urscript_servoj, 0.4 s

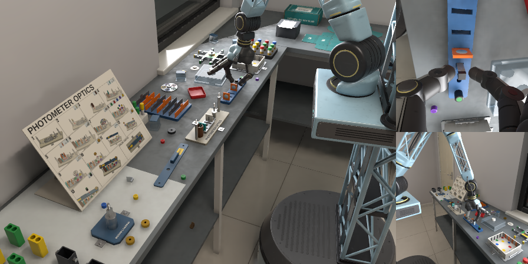R joints 35 30 0 129 11 14 -35, 502 -289 52, 13 -3 -99, 98 -18 13, 21, tips 0 -23 176, 30 122 159, 0 21 178, -30 125 157. Torso joints 493. Base. Camera 255 1297 888, 22 -79 -58, -97 -25 -1
servoj([0.6064, 0.5291, 0.0024, 2.2474, 0.1966, 0.2475, -0.6110])
rq_move(220)
set_thumb([0.000, -0.023, 0.176])
set_index([0.030, 0.122, 0.159])
set_middle([0.000, 0.021, 0.178])
set_ring([-0.030, 0.125, 0.157])
set_torso([0.493])
set_base([0.000, 0.000, 0.0000])

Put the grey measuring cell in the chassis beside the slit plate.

servoj([0.6071, 0.5296, 0.0033, 2.2468, 0.1968, 0.2469, -0.6115])
rq_move(237)
set_thumb([0.000, -0.017, 0.176])
set_index([0.030, 0.125, 0.157])
set_middle([0.000, 0.016, 0.178])
set_ring([-0.030, 0.124, 0.157])
set_base([0.000, 0.000, -0.0005])
